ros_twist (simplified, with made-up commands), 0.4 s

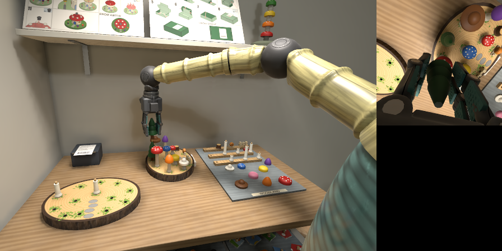R 911 24 202, 0 0 -100, 0 -100 0, 42. Base. Camera 99 239 480, 86 -42 -29, -42 -90 4

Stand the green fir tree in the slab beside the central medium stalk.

twist: {linear: {x: -0.059, y: 0.223, z: -0.007}, angular: {x: 0.00, y: 0.00, z: 0.00}}
gripper: {position: 0.032}
cmd_vel: {linear: {x: 0.000, y: 0.000}, angular: {z: 0.000}}
